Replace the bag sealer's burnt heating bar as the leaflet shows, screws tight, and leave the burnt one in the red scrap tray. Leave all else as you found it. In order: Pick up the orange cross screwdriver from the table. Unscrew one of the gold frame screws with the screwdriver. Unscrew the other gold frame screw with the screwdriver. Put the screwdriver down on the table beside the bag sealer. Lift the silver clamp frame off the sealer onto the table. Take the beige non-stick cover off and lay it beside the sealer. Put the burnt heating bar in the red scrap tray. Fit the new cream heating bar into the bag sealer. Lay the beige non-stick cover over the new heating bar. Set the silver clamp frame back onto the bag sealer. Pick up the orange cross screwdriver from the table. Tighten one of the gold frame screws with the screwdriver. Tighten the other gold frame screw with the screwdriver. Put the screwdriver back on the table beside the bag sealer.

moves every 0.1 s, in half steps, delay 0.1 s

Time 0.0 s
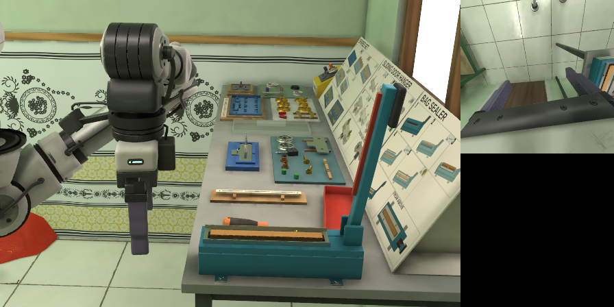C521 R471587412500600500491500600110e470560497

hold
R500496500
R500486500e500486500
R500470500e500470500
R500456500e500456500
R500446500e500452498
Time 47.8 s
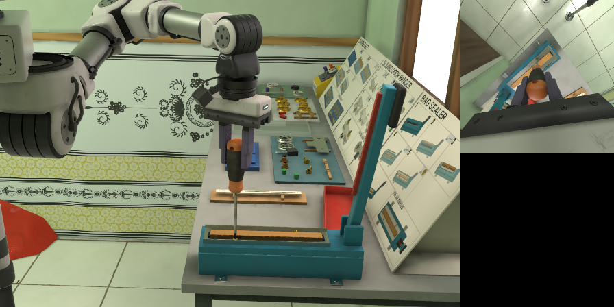C521 R503593485500600500405500531031e440539550

R502506500500374502500e507510502
R502506500500374502500e502504501
R502506501500372500500e500504502
R502506501500372500500e500504502
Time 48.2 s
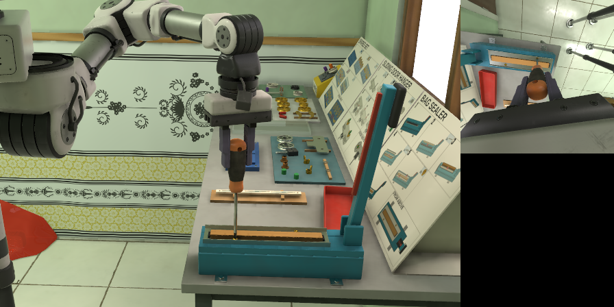C521 R503593485500600500415500448031e440539550

R502506501500372502500e500500500
R502506501500372502500e500504502
R500506502500372500500e498496499
R500506502502374500500e499502502
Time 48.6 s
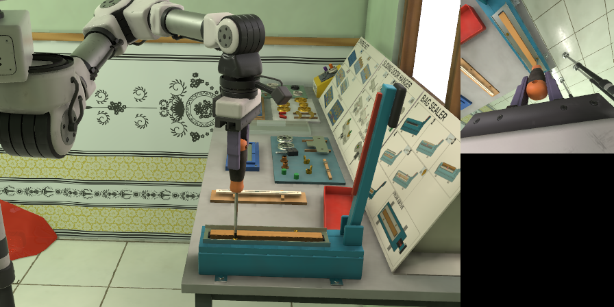C521 R503593485500600500486500401031e441539550

R500506502500374500500e498502500
R500506502500372502500e498502500
R500506502500372500500e499504502
R499506502502372500500e496498501
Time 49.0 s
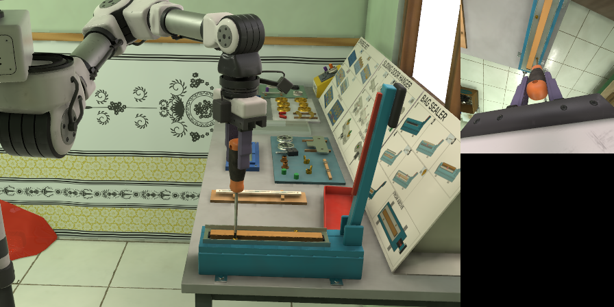C521 R503593485500600500567500426031e440539550

R499506502500372500500e494496500
R500506502500398500500e496500501
R500506502500446500500
hold
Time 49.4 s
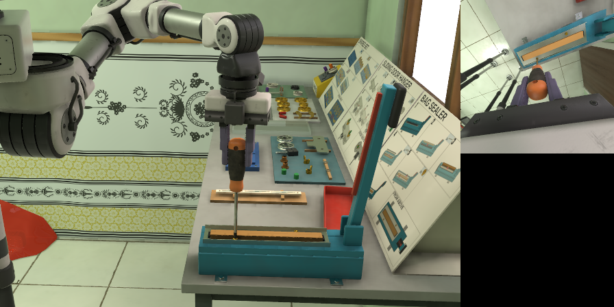C521 R503593486500600500600500492031e440539550

R500506500500496500500
hold
hold
R500496500
R500488500500508500500
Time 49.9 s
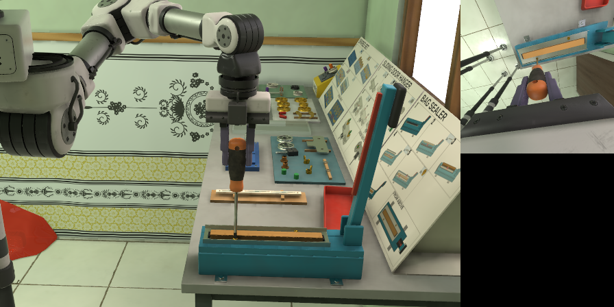C521 R503593486500600500600500495031e439538550

R502488500500548500500
R501494498500592500500e523546511
R501500498500618500500
R502500500500624500500
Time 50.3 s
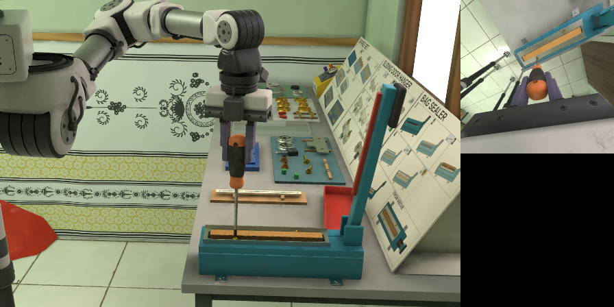C521 R503592485500600500589500455031e443546551

R500500498500624500500e513524503
R500500498500624498500e502508501
R500500498500626498500e500496498
R500500498500626500500e498496500
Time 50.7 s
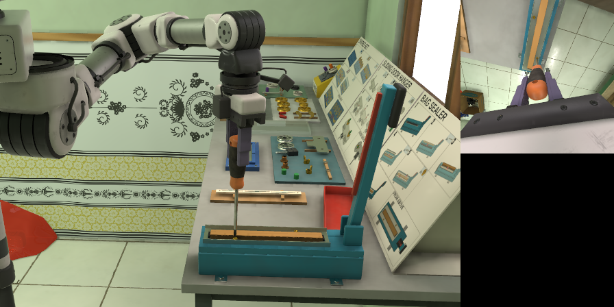C521 R503592485500600500522500403031e444549552

R500500498500624500500e502500500
R498500499498624500500e500502500
R498498499498626500500e502508501
R498500500500626500500e498498500
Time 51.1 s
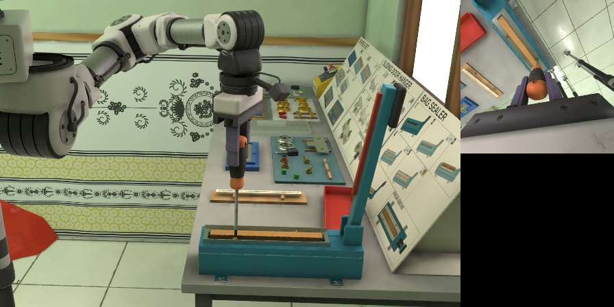C521 R503592485500600500439500420031e445549552

R500500500500624498500e500502500
R498500500500624500500e496496501
R498498500500624500500e496496501
R498500500500626500500e498498500
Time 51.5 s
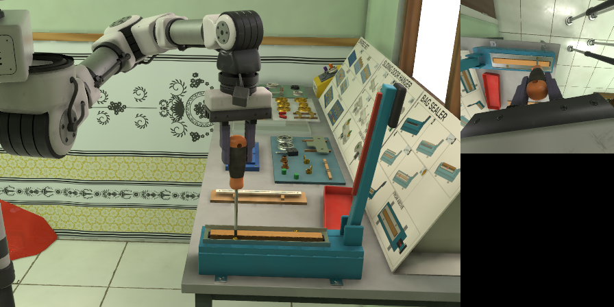C521 R503592485500600500400500496031e444549552

R498500500500626500500e496496501
R499500502500624500500e500508502
R499500502500624500500e498502500
R500500502498624500500e500508502
